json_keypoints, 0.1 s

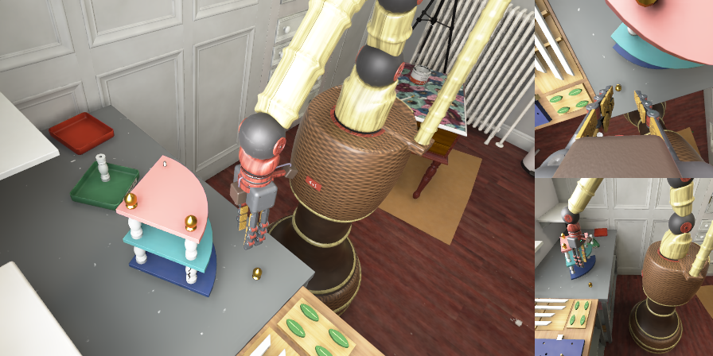R 585 60 949, -1 1 -100, -29 -96 -1, 43. Base. Camera 994 368 1628, -59 -41 -70, -67 73 14
{"arm": {"points": [586.2, 59.0, 1069.3, 594.5, 90.1, 949.6, 576.4, 30.2, 949.1]}, "base": [0.0, 0.0, 0.000]}

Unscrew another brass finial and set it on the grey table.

{"arm": {"points": [600.3, 44.6, 1120.8, 615.4, 72.4, 1000.9, 584.0, 18.2, 1000.7]}}
